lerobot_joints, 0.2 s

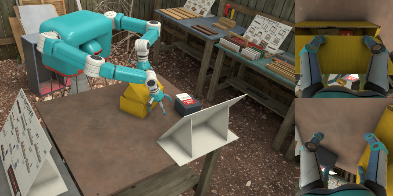R joints 88 21 -86 45 105 -55 -102, 644 -35 824, 22 35 -91, -77 64 6, 121, tips 0 -67 123, 66 0 123, 0 67 123, -67 0 123. L joints 91 30 -73 90 83 -88 36, 485 34 905, 16 0 -99, -72 68 -12, 113, tips 0 63 123, 64 0 123, 0 -63 124, -63 0 124. Torso joints 372. Base. Camera 1150 -1199 1706, -38 74 -55, 86 51 9
{"right_j1.pos": 87.7, "right_j2.pos": 21.0, "right_j3.pos": -85.8, "right_j4.pos": 45.3, "right_j5.pos": 105.2, "right_j6.pos": -54.5, "right_j7.pos": -102.3, "right_grip.pos": 96, "right_thumb_x.pos": 0.0, "right_thumb_y.pos": -66.9, "right_thumb_z.pos": 123.0, "right_index_x.pos": 66.3, "right_index_y.pos": 0.0, "right_index_z.pos": 122.9, "right_middle_x.pos": 0.0, "right_middle_y.pos": 67.3, "right_middle_z.pos": 123.3, "right_ring_x.pos": -67.2, "right_ring_y.pos": 0.0, "right_ring_z.pos": 123.4, "left_j1.pos": 91.0, "left_j2.pos": 29.5, "left_j3.pos": -72.8, "left_j4.pos": 89.9, "left_j5.pos": 82.6, "left_j6.pos": -88.0, "left_j7.pos": 35.7, "left_grip.pos": 89, "left_thumb_x.pos": 0.0, "left_thumb_y.pos": 63.4, "left_thumb_z.pos": 122.9, "left_index_x.pos": 63.8, "left_index_y.pos": 0.0, "left_index_z.pos": 122.9, "left_middle_x.pos": 0.0, "left_middle_y.pos": -62.8, "left_middle_z.pos": 123.5, "left_ring_x.pos": -62.8, "left_ring_y.pos": 0.0, "left_ring_z.pos": 123.6, "t1.pos": 372.1, "forward.pos": 0.0, "left.pos": 0.0, "turn_left.pos": 0.0}

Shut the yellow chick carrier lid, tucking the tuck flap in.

{"right_j1.pos": 87.5, "right_j2.pos": 20.7, "right_j3.pos": -85.8, "right_j4.pos": 44.7, "right_j5.pos": 105.2, "right_j6.pos": -54.5, "right_j7.pos": -102.7, "right_grip.pos": 96, "right_thumb_x.pos": 0.0, "right_thumb_y.pos": -66.8, "right_thumb_z.pos": 123.0, "right_index_x.pos": 66.7, "right_index_y.pos": 0.0, "right_index_z.pos": 122.8, "right_middle_x.pos": 0.0, "right_middle_y.pos": 67.2, "right_middle_z.pos": 123.3, "right_ring_x.pos": -66.7, "right_ring_y.pos": 0.0, "right_ring_z.pos": 122.6, "left_j1.pos": 89.8, "left_j2.pos": 28.6, "left_j3.pos": -73.3, "left_j4.pos": 87.3, "left_j5.pos": 82.4, "left_j6.pos": -87.1, "left_j7.pos": 33.7, "left_grip.pos": 89, "left_thumb_x.pos": 0.0, "left_thumb_y.pos": 62.7, "left_thumb_z.pos": 123.3, "left_index_x.pos": 63.2, "left_index_y.pos": 0.0, "left_index_z.pos": 123.3, "left_middle_x.pos": 0.0, "left_middle_y.pos": -63.1, "left_middle_z.pos": 123.4, "left_ring_x.pos": -63.2, "left_ring_y.pos": 0.0, "left_ring_z.pos": 123.5, "t1.pos": 374.1, "forward.pos": 0.0, "left.pos": 0.0, "turn_left.pos": 0.0}
